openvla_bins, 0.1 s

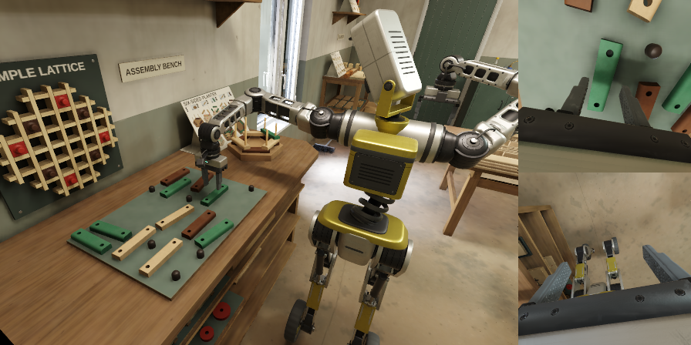R 701 -218 1117, -3 87 49, 88 26 -39, 110. L -177 44 1044, -3 87 49, -89 -25 38, 48. Base. Camera 632, 3 -87 -49

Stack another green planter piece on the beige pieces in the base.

128 128 128 128 128 128 255 128 135 132 128 128 128 111 128 128 128
